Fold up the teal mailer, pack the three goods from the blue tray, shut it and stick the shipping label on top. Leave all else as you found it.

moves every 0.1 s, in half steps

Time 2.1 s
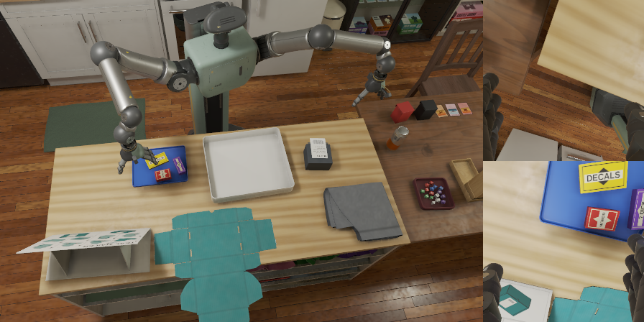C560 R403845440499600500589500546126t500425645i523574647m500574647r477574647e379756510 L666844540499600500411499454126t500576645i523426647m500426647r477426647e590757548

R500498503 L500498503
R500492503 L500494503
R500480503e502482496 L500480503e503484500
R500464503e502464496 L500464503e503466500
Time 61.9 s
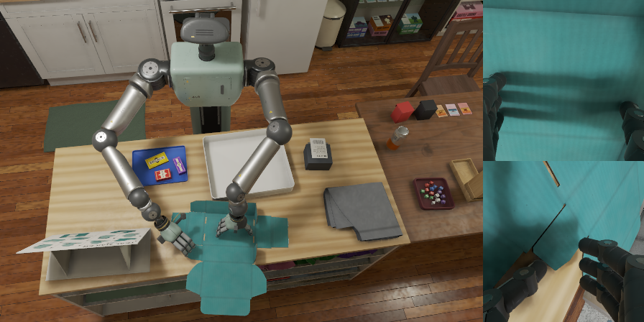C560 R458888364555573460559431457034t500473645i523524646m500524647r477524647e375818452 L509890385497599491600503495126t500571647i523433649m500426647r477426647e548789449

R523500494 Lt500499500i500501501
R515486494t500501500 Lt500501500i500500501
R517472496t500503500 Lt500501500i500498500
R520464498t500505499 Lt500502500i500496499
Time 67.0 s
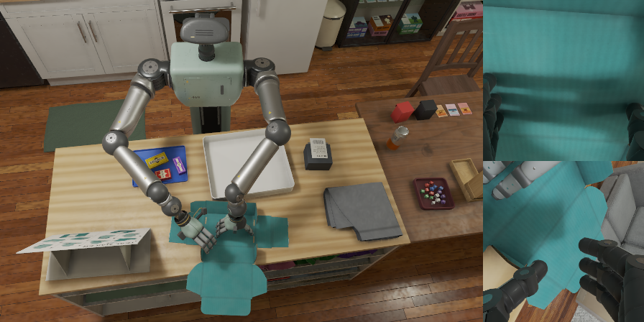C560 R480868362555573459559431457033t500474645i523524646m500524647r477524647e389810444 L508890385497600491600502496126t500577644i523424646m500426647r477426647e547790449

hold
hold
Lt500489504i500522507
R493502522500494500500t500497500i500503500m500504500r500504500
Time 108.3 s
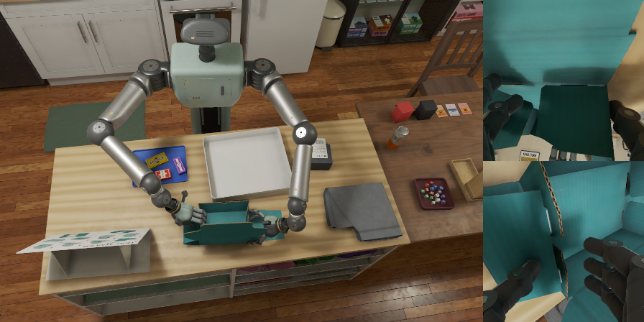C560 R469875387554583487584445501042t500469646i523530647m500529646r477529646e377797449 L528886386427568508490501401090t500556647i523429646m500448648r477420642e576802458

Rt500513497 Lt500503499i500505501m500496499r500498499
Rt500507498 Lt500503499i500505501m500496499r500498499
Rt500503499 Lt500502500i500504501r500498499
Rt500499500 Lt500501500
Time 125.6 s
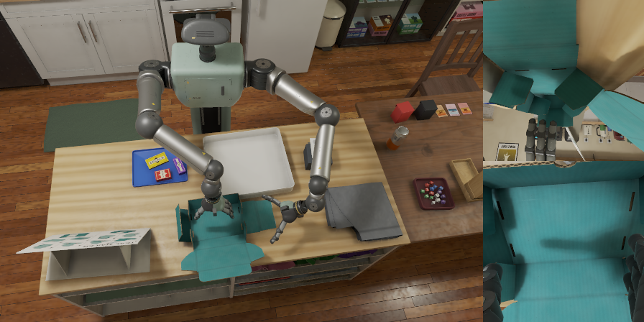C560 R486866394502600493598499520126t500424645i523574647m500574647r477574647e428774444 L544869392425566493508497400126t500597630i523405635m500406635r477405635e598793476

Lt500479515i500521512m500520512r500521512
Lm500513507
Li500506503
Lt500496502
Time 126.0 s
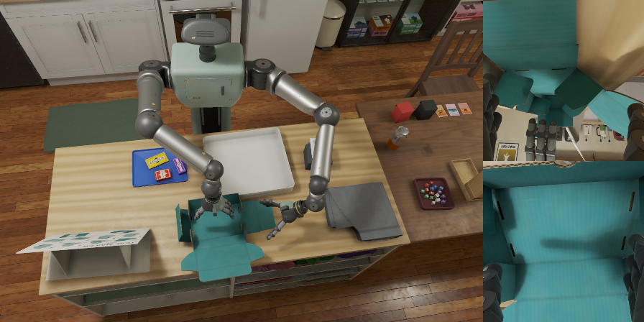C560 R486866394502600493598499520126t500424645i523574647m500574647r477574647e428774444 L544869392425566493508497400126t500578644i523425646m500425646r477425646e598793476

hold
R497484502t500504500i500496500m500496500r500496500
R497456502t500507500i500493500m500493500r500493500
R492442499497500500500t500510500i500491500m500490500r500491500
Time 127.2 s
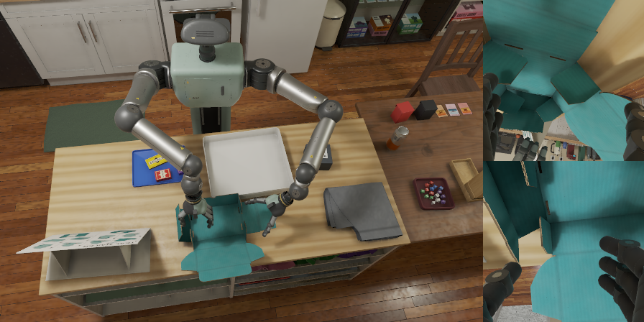C560 R469855380504596472599500515080t500446645i523544647m500544646r477544647e409768446 L532866393439576479544510411126t500576645i523425647m500426646r477426646e601792480

R446504462480504497500t500509500i500488500m500488500r500488500 L455484505515464487500
R458502471486504498500t500510500i500488500m500489500r500488500 L455484505517464486500
R479500488t500510500i500488500m500489500r500488500 L455486505518462487500e468474469
Rt500510500i500489500m500489500r500489500 L455488505516462488500
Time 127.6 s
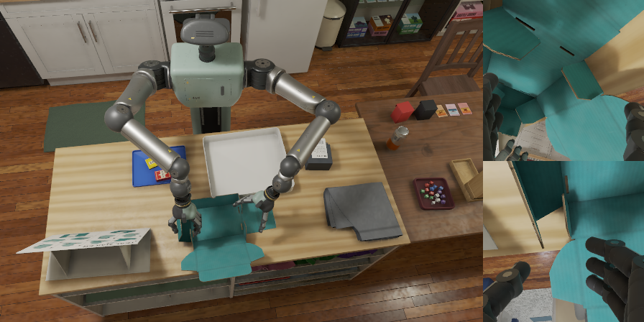C560 R460856374505593463599500512056t500456645i523530647m500530647r477530647e402769446 L523863394453584473568515429126t500576645i523426647m500426646r477426646e597788476

Rt500510500i500495500m500495500r500495500 L457490506516462488500
Rt500511500i500496500m500496500r500496500 L459494505516462488500
Rt500512500 L456496504516462488500
Rt500505500i500499500m500499500r500499500 L453498504516462488500
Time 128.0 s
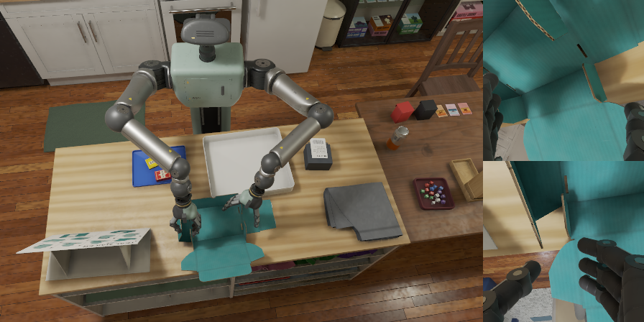C560 R461856374505593463599500512038t500468645i523523647m500524647r477523647e402769446 L514862394469591473587516453126t500576645i523426647m500426646r477426646e587784467

Rt500506498i500496499m500495499r500496499 L453498504515462487500
Rt500501500i500499500m500499500r500499500 L456500504517464486500
Rt500504500 L456502504516464488500
Ri500501500r500501500 L456502504516462488500e411480465
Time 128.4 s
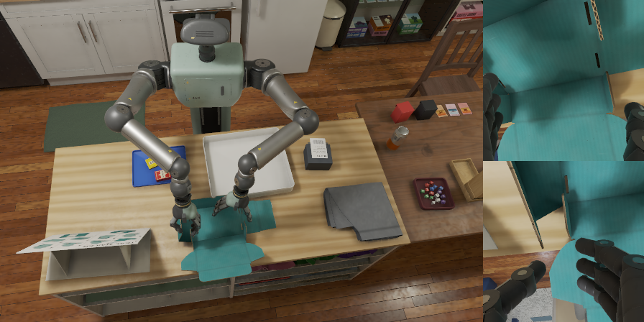C560 R460856374505593463599500512032t500472645i523521646m500521646r477521646e402769446 L505863395484596479598512481126t500576645i523426647m500426646r477426646e571781458

Rt500504499i500498499m500498499r500498499 L456502504516462488500e399470469
Rt500510497i500495499m500495499r500495499 L458506503516464488500e401478475
Rt500499500i500501500m500501500r500501500 L461518503516464488500e399488479
Rt500499501 L471534504510472490500e417502483
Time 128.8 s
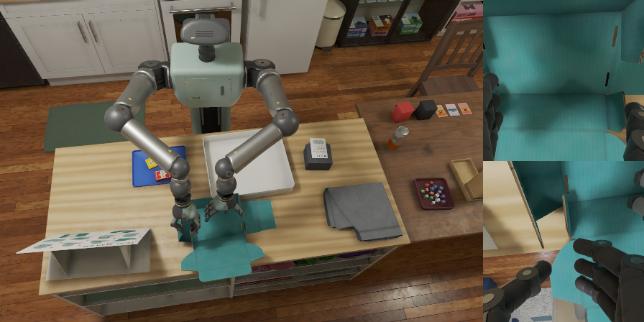C560 R460856374505593463599500512023t500478643i523519646m500519646r477519646e402769446 L496865395498599489599503511126t500576645i523426647m500426646r477426646e549775452

L487548502504486495500e456522487
L498562504e482536488
L502570503
L502568503
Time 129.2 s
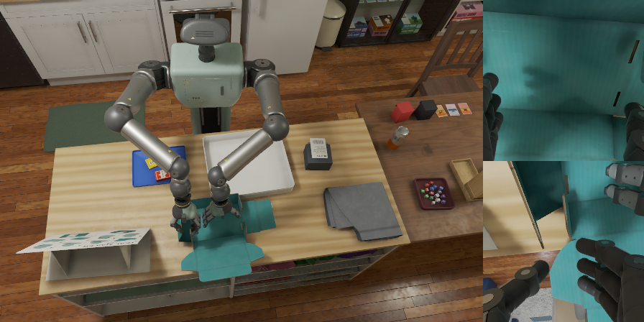C560 R460856374505593463599500512029t500476645i523522646m500522646r477522646e402769446 L494879395501600491599500517126t500576645i523426647m500426646r477426646e544782450

L501556502
L500548503
L500538503
L501522502
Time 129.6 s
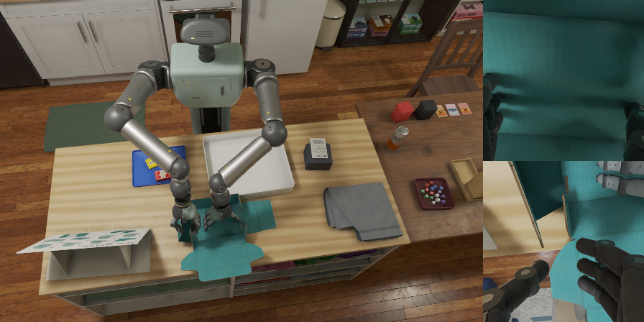C560 R460856374505593463599500512029t500476645i523522646m500522646r477522646e402769447 L494890395501600491599501517126t500576645i523425646m500426646r477426646e543789449

hold
L501506504
Li500502501
hold
Lt500499500i500503501
hold
R501500502
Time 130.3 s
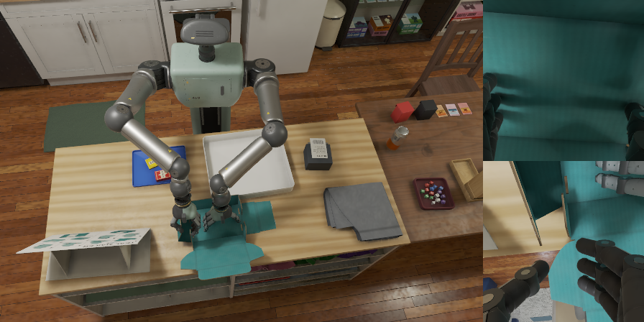C560 R460856374505593463599500512029t500476645i523522646m500522646r477522646e402769446 L494890395500600491599502517126t500576645i523425646m500426646r477426646e544789449

Lt500499500
hold
R501498502 Li500504501
hold
Li500504502
L501506504t500498501i500505502
R501498502 L504510502500502497500
R510504500500504500500 L519510492500510497500i500505502
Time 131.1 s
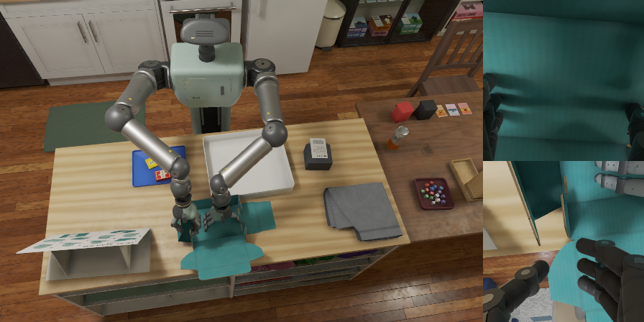C560 R461856374505593463599500512029t500476645i523522646m500522646r477522646e402769446 L494890395500600491599502517126t500576644i523424645m500426646r477426646e544789449

R517508500500508500500 L537508479500516497500i500506503
R523510498500508500500 L549508472500520497500
R526510499498508501500 L551508471499522498500t500498501i500508504
R523510501498510501500 L552508473499522498500i500510504
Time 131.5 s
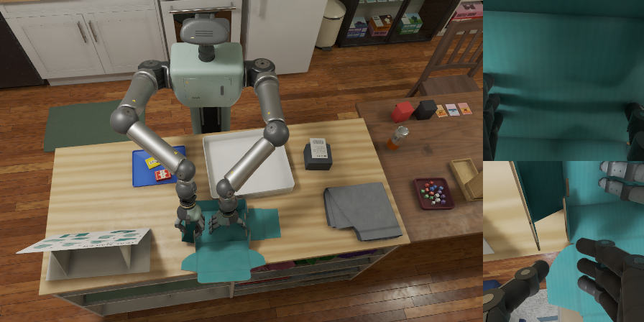C560 R465858373502593463600500506029t500476645i523522646m500522646r477522646e408771445 L502890389499600491600501503126t500576645i523422645m500425646r477426646e546789449

R524510503500510500500 L547508476499518498500m500502501
R523510501500510500500 L525514490i500512504
R522510499500508500500 L501520504500498500500
R512506499500506500500 L494522509t500497502i500513505m500502501
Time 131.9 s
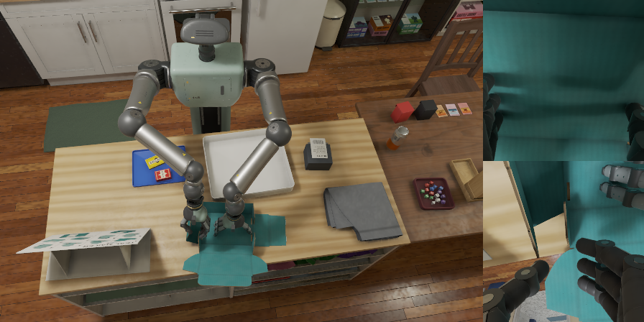C560 R470860373500593462600500499029t500476645i523522646m500522646r477522646e414773444 L506890386498600491600502496126t500577644i523423645m500426646r477426646e548789449

L497522507500498497500i500513505
hold
L500522507t500495502
R500500500 Lt500494502
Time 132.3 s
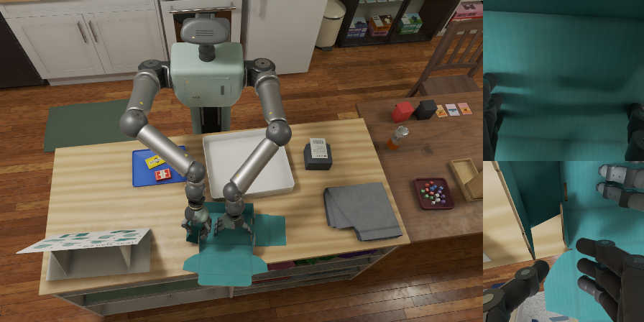C560 R470861373499593463600500498029t500476645i523522646m500522646r477522646e415773444 L506890386497600491600503496126t500578644i523425646m500427647r477426646e548789449

Li500513504
Lt500493503i500513505
R499500498 Lm500499500
Lt500492504i500514505
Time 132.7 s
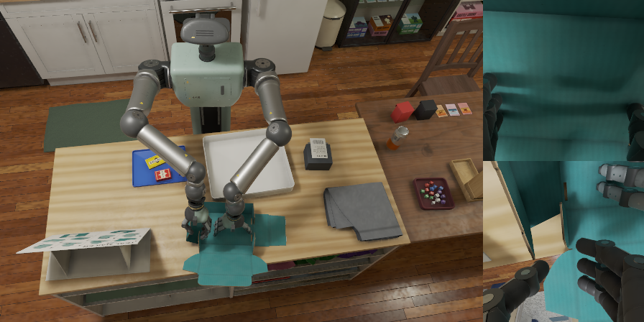C560 R470861373499593462600500498029t500476645i523522646m500522646r477522646e415773444 L506890386497600491600503496126t500578644i523425646m500427647r477426646e548789449

hold
Lt500491504
Li500514505
R504506502t500503500i500498500m500498500r500498500 L500524507t500491503
R509518506500498500500t500503499i500499500m500499500r500499500 L500526507t500490503i500515504
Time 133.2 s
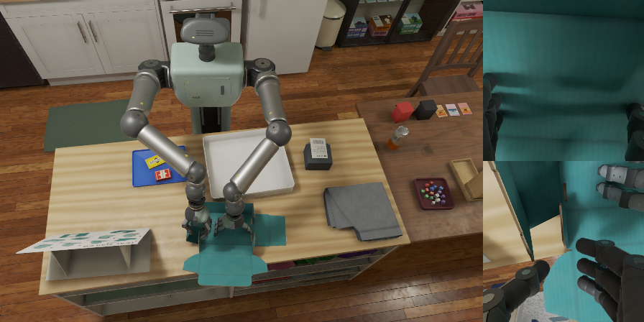C560 R471862373499593462600500498027t500477645i523521646m500521646r477521646e415774443 L506890386497600491600502496126t500577644i523424646m500426647r477426646e547789449

R510526507t500501500 L500530507
R507530507500498500500t500502500e509512496 L500532507t500490504i500516505
R502532506t500507498i500497499m500497499r500497499 L500534507t500489504m500500499
R498534504t500499500i500501500m500501500r500501500
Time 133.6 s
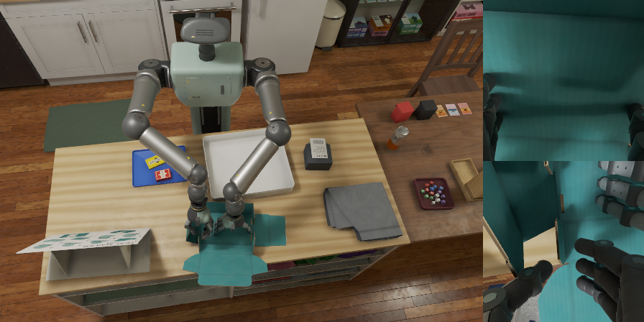C560 R472869375500593462600500499022t500480644i523520646m500520646r477520646e416776443 L506890386497600491600502496126t500578644i523424646m500426646r477426646e547789449

R497534502t500504499i500498500m500498500r500498500 Lt500488505i500517506
R496532501t500498501i500501501m500501501r500501501 Lt500488505
R496534501t500501500 Lt500487505i500518506
R494534499t500505499i500497500m500497500r500497500 Lm500500501
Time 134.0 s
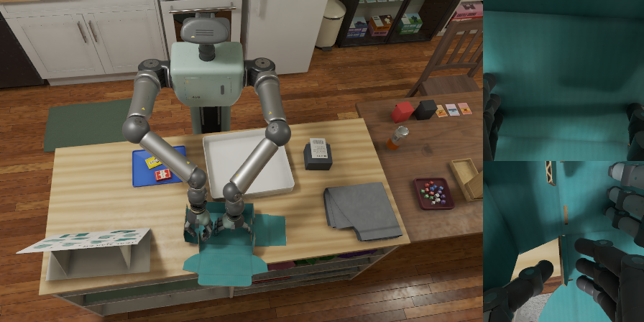C560 R471876375500593462600500499023t500480644i523520647m500521647r477521647e415781442 L506890386497600492600502496126t500577644i523424646m500426646r477426646e547790449

R496524498t500498501i500499500m500499500r500499500 Lt500487505i500519506
Lt500486505
R500502500i500501500r500501500 Lm500501500
Rt500500501i500499500m500499500r500499500 Li500520506
Rt500504500i500496500m500496500r500496500 Lt500485506i500520507
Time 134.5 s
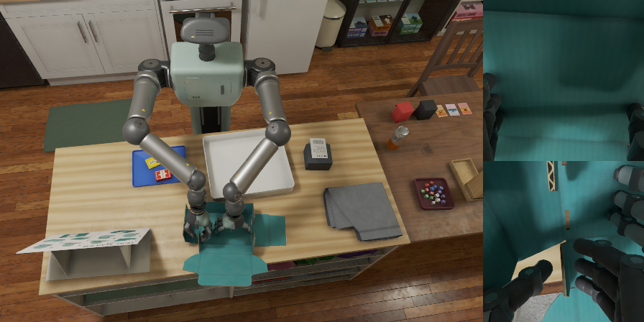C560 R471878375500593462600500499023t500479645i523519646m500519646r477519646e415783441 L506890386497600492600502496126t500577644i523424646m500426646r477426646e547790449

Rt500505500 Li500521507
Rt500505500i500495500m500496500r500495500
Rt500505500i500495500m500495500r500495500 Lt500485505
Rt500505500i500495500r500495500 Lt500484505i500522506
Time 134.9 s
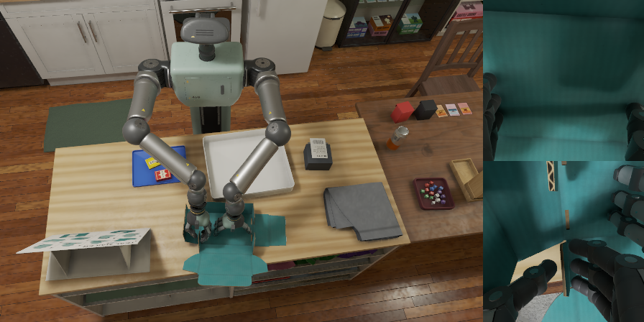C560 R471878375500593462600500499012t500484645i523514646m500514646r477514646e415783441 L506890386497600492600502496126t500577645i523424646m500426646r477426646e547789449

Rt500505500i500495500m500495500r500495500
Rt500505500i500495500m500495500r500495500
Rt500505500i500495500m500495500r500495500 Lt500483506i500523507
Rt500505500i500495500m500495500r500495500 Li500524507
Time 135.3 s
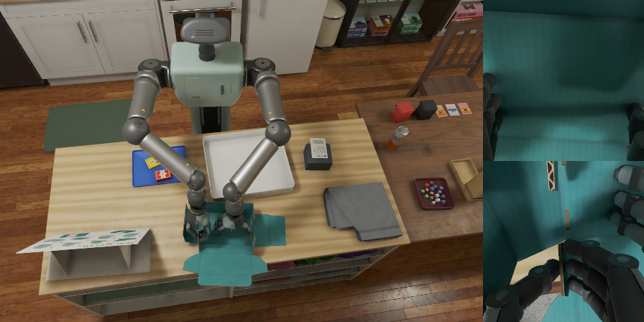C560 R471878375500593462600500499002t500489645i523508647m500509647r477509647e415783441 L506890386497600492600502496126t500577644i523424646m500426646r477426646e547790449

Rt500501500i500498500m500498500r500499500 Lm500501501
Rt500507497i500498499m500498499r500496498
Rt500513493i500495497m500495497r500493496 Lt500482506i500525507
Rt500517491i500492496m500492496r500491496
Rr500491496 Li500526507
Rt500516492m500492497r500490496 Lt500481506
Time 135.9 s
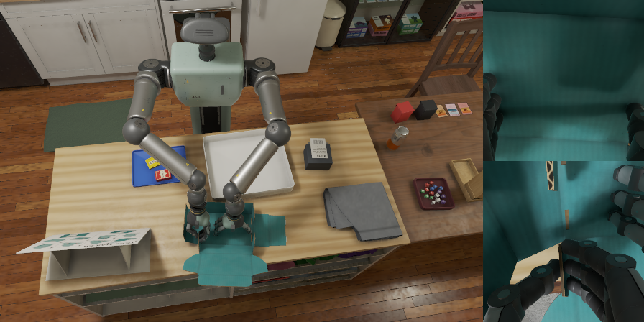C560 R471878375500593462600500499000t500491645i523507646m500507646r477508647e415783441 L506890386497600492600502496126t500577644i523424646m500426647r477426646e547789449

R500500500
R503504510 Li500527507
R506508523
R505514531 Lt500480506i500528507
R502518530
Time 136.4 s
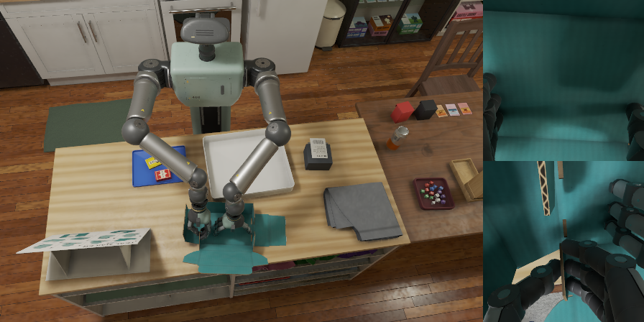C560 R472880379500592462600500499000t500491645i523507646m500507646r477507646e414783441 L506890386498600492600502496126t500577644i523424646m500426647r477426646e547789449

R500522527e497504500 Li500529507m500502500
R499524526
R499528523 Lt500479507
R497530517i500495498m500491496 Li500530507
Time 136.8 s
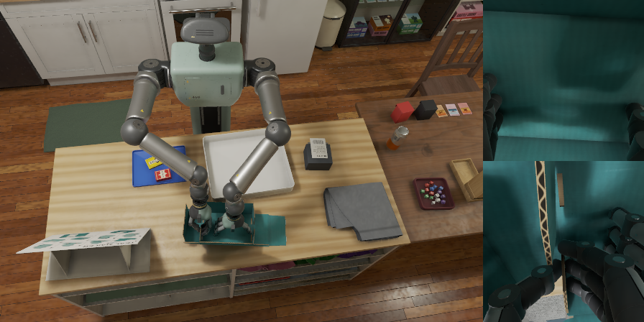C560 R472884384500592462600500500000t500492644i523504645m500508647r477507646e413784441 L506890386497600492600502496126t500577644i523424646m500427646r477426646e547789449

R497522510
hold
hold
R496508501 Li500531507m500500501
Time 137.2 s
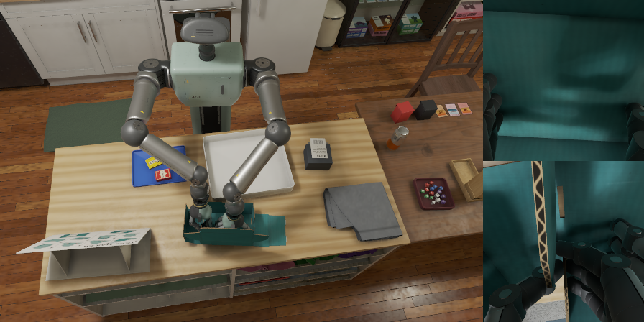C560 R472886385500592462600500500000t500493644i523500644m500508647r477507646e413785441 L506890386498600491600502496126t500577645i523424646m500427646r477426646e547790449

Rt500514493m500489495 L500528507t500487504i500519505m500502500r500502500
R496508501 L503500508t500491501i500511502m500505500r500505500e498490501
R496508501 L507462507t500493501i500508501r500505500
R496508501 L515422507t500502499i500505500m500504500r500505500
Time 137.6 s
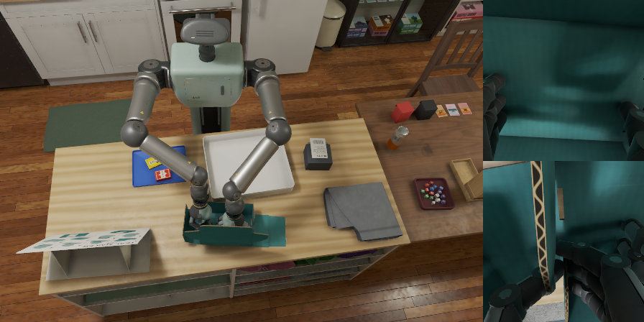C560 R472887385500592462600500500000t500493644i523500643m500509647r477506646e413785441 L507888387499600492600501497120t500569646i523433648m500431647r477431647e548786450

L521396509497502500500i500494499m500496500r500497500
Rm500487494r500494497 L546404519492518506500t500506499i500492499m500494500r500494500
L567422526488534514500
L582446530484548519500i500498500e630466565
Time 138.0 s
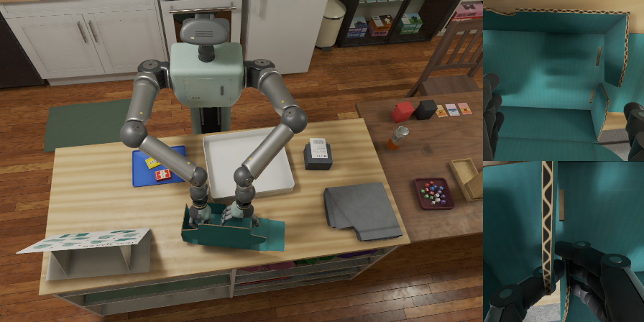C560 R472887385500593462600500500000t500494644i523500643m500509647r477506646e413785441 L516868390493599487599505484126t500576645i523426646m500426647r477426647e564774457

L588462531481558521500
L577478526479560522500
L566488517477562523500
L557496511479562522500
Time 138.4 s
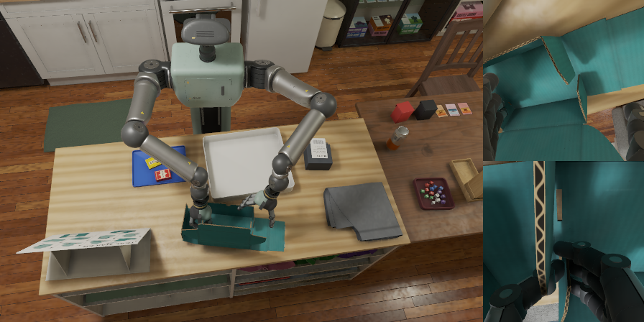C560 R472887385500593462600500499000t500494644i523500643m500509647r477506645e413785441 L533862395468593479579514440126t500576645i523426646m500426647r477426647e591774474

L549500507479562522500e553542536
L542508504477562523500e534542520
L533514501477560523500
L523520498476560522500
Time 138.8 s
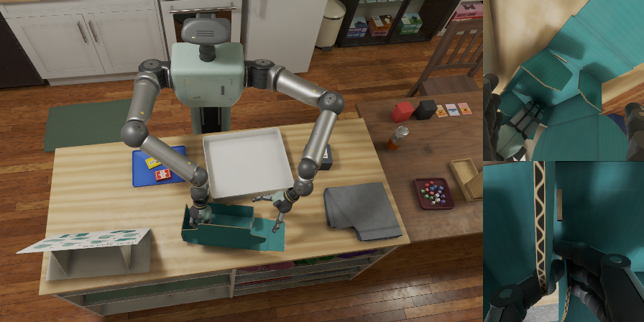C560 R472887385500593462600500499000t500494644i523500643m500509647r477506645e413785441 L542863396444581485541512410126t500576645i523426646m500426647r477426647e599781480

Rt500512494m500486494r500495499 L515526497476562522500e481542467
L507532495477562523500e462538451
L501534494479558522500e449532443
L498518497486536512500e461524459
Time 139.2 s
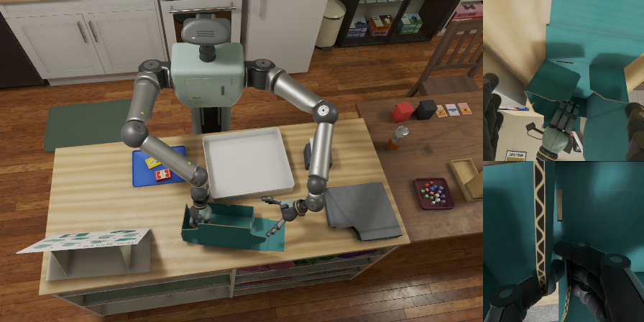C560 R472887385500593462600500499000t500494644i523500643m500509647r477506646e413785441 L545869395428569502496498400126t500576645i523426646m500426647r477426647e593788472

L496504501495512503500
L498498504
L498498504500500500500
hold
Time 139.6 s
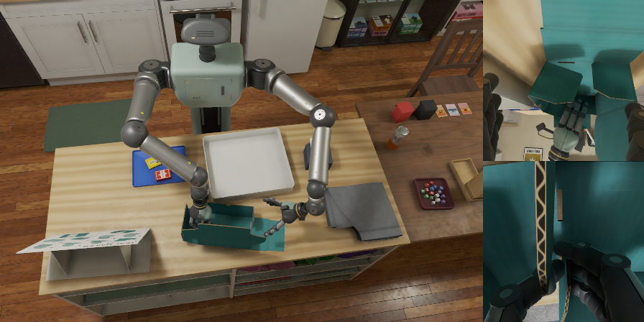C560 R472887385500593462600500499000t500494644i523500643m500509647r477506646e413785441 L545870395427568505490496401126t500576645i523426647m500426647r477426647e592789470

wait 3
Rm500485493
L498500501
hold
hold
L497498502
hold
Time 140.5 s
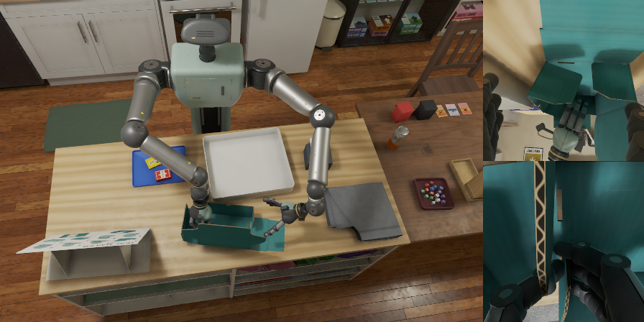C560 R472887385500593462600500499000t500494644i523500643m500509647r477506646e413785441 L544870395427568505490496401126t500576645i523426647m500426647r477426647e591789470

Lt500501499i500498499m500498499r500499499
Lt500508495i500491495m500491495r500491495
Lt500518488i500481489m500481489r500481489
Lt500523483i500476485m500477485r500476485
Lt500520484i500480486m500480486r500480486
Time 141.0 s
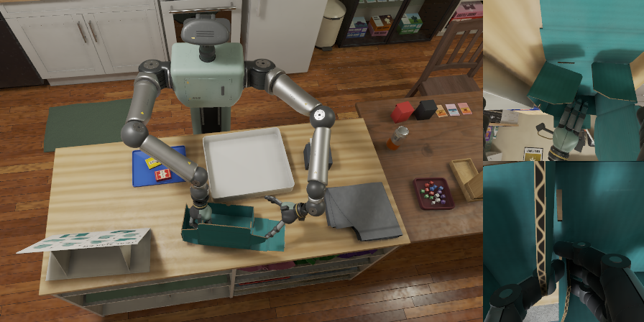C560 R472887385500593462600500499000t500494644i523500643m500509647r477506646e413785441 L544870395427568505490496401126t500590636i523409637m500409638r477409637e591789470

hold
Li500495496
hold
hold
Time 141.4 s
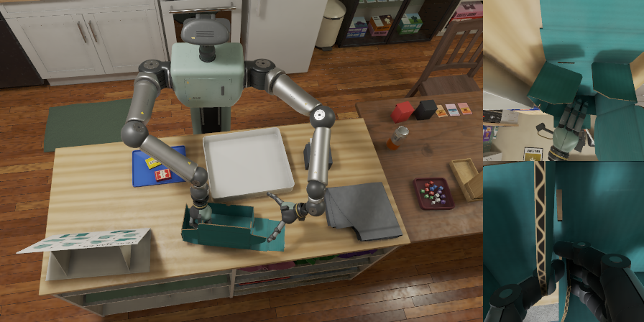C560 R472887385500593462600500499000t500494644i523500643m500509647r477506646e413785441 L544870395427568505490496401126t500602625i523397628m500398629r477399629e591789470

L472512488498490501500
L447524477498480504500
L441530476496478505500
L446528479493480505500
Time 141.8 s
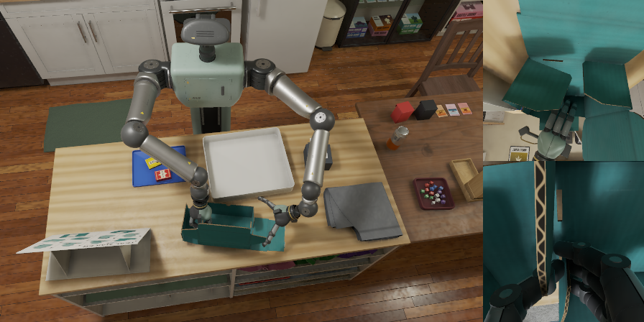C560 R472887385500593462600500499000t500494644i523500643m500509647r477506646e413785441 L536875390425566495501495400126t500602625i523397628m500398629r477399629e593795470

Rt500511495m500484492 L454530491492484503500
L459530497491486501500
L466524497492490499500
L473520492493492500500
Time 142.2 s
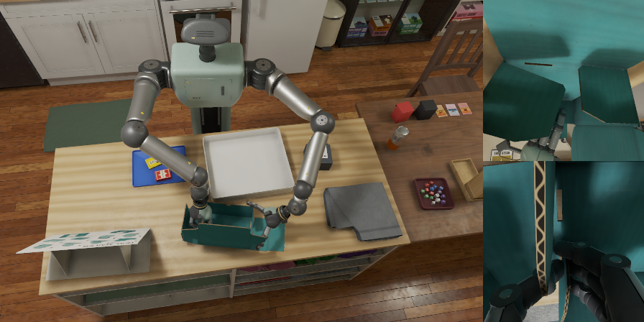C560 R472887385500593462600500499000t500494644i523500643m500509646r477505646e413785441 L527881388426565484512489401126t500602625i523397629m500397628r477399629e595801472

L481510484496496501500
L488504479502502499500
L487506485507510500500m500501501
L482512496512516499500
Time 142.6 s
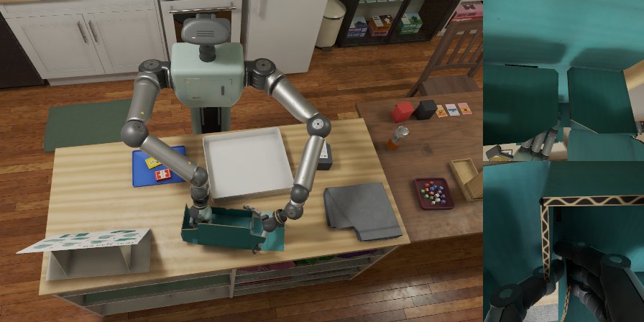C560 R472887385500593462600500499000t500494644i523500643m500509646r477505646e413785441 L524883384425565486510490401126t500602625i523397629m500397628r477398629e590803468

L481514504516518498500r500499499
L481510504513518498500t500498502i500502502r500499500
L486506505507512500500t500495505i500506504m500501501r500499500
Lt500491508i500510506r500501501
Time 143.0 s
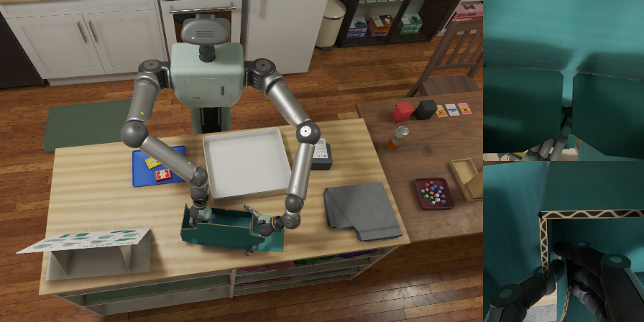C560 R472887385500593462600500499000t500494644i523500643m500509646r477505646e413785441 L521886385424565502497500400126t500601627i523400630m500397628r477396627e579804460

L500498503t500489509i500511506
L500498503499498498500t500488509i500510506
L500498503t500501499i500510507
L499498506i500511507
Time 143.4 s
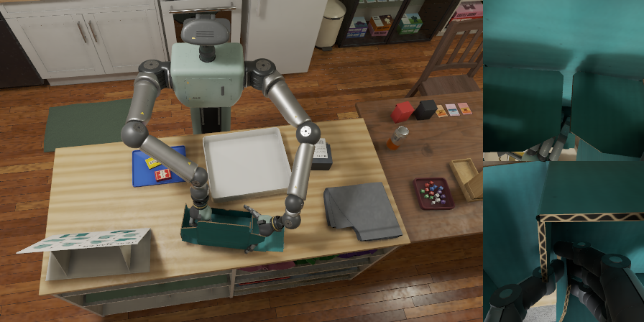C560 R472887385500593462600500499000t500494644i523500643m500509646r477504646e413785441 L522886385425566501498500400126t500593633i523413638m500397628r477397628e580803460

Li500512507
L500496503t500497502i500501500m500501501r500501501
Lt500494505i500501500m500502502r500502502
Rm500483492r500498499 L498496501t500493505m500503502r500502502
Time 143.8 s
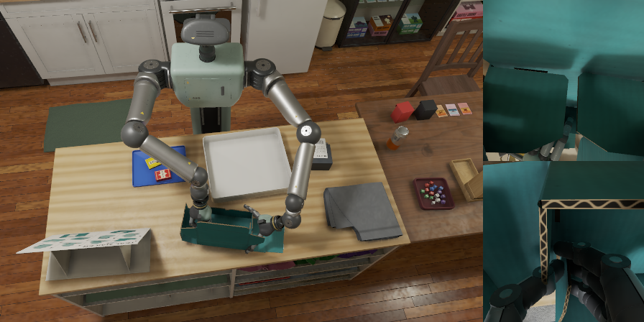C560 R472887385500593462600500499000t500494644i523500643m500509646r477504646e413785441 L522885385425566501498500400126t500594632i523418641m500398629r477398629e580803461

L500496503t500496503i500502501r500502501
Li500503502r500502501
L500496503i500504502
Lm500501501r500501501
L500496503r500501501
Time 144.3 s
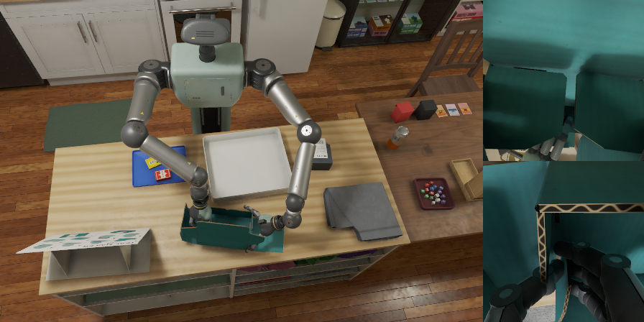C560 R472887385500593462600500499000t500494644i523500643m500509646r477504646e413785441 L522885385425566501498500400126t500592634i523419642m500401631r477401631e580803461

hold
L500496503
Li500503502
L500496503
Lt500498501i500504502m500501500r500501501
L500498503t500497502i500505502m500501501r500502501
Lm500501501
Lt500496502i500505502m500501501r500502501
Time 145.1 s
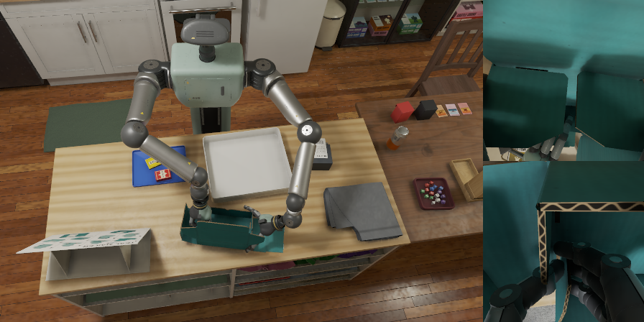C560 R472887385500593462600500499000t500494644i523500643m500509646r477504646e413785441 L523885385425566501498500400126t500591635i523421643m500402632r477403633e581803461

Lt500495503i500505502m500502501
Li500506502m500502501r500501501
L500496503t500495503i500507503m500502501r500502501
Rm500482491
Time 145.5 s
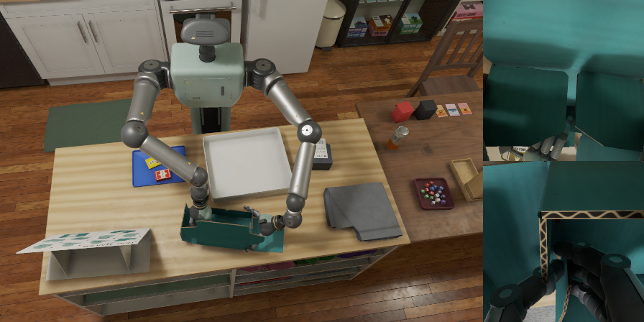C560 R472887385500593462600500499000t500494644i523500643m500509646r477504646e413785441 L523885385425566501498500400126t500590635i523422643m500405634r477405634e581803461

Lt500494504i500507503m500502501r500502501
Lt500493504i500508503m500502501r500502501
Lt500492505i500509504m500502502r500502502
Lt500491505i500510504m500503502r500503502
Li500511504
L498498504500500500500t500491505i500512504r500503501
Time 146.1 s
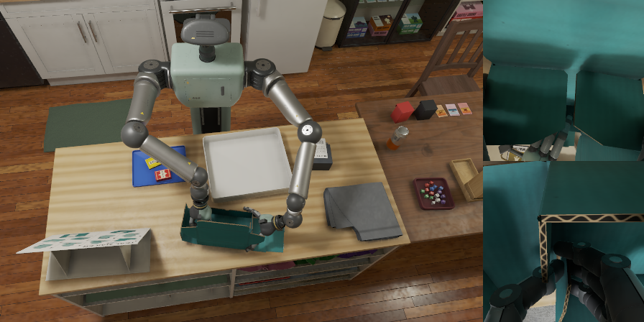C560 R472887385500593462600500499000t500494644i523500643m500509646r477504646e413785441 L523884385424566501499500400126t500588636i523422644m500409636r477409636e581803461

Lt500487507i500516506m500506502r500506502
Lt500486508m500506503r500505503
Lt500485507i500518506r500504502
Lt500485508i500519507m500502501
